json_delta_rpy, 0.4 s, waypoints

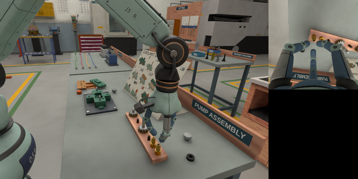R 477 -195 102, -1 1 -100, 25 97 0, 22, tips 0 -19 147, 16 9 146, -16 10 146. Base. Camera 263 -536 409, 32 87 -38, 94 -33 2

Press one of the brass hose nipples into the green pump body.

{"arm": {"position": {"x": 1.8, "y": 3.1, "z": -50.5}, "rotation": {"roll": 0.0, "pitch": -0.1, "yaw": 0.0}, "grip": 0.16, "thumb": {"thumb_x": 0.0, "thumb_y": -0.3, "thumb_z": 0.1}, "index": {"index_x": 0.9, "index_y": 1.0, "index_z": 0.7}, "middle": {"middle_x": -0.9, "middle_y": 0.9, "middle_z": 0.7}}, "base": {"forward": -0.2, "left": -0.2, "turn_left": 0.0}}
